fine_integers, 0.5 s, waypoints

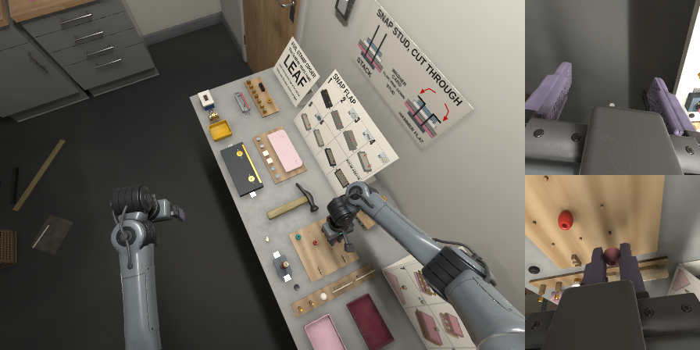R 286 -290 85, -31 -7 -95, 22 -98 0, 19. L 420 260 264, 0 0 -100, 0 -100 0, 94. Base. Camera 215 -9 1043, 36 -6 -93, -17 -99 0
28552,-29002,8538,30456,3371,-4988,1934,41958,26022,26354,31408,2,-11,9400,0,0,0

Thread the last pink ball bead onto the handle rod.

27367,-20979,16723,31067,-1106,-5126,24,41998,26028,26386,31416,1,1,9400,-12,-5,1
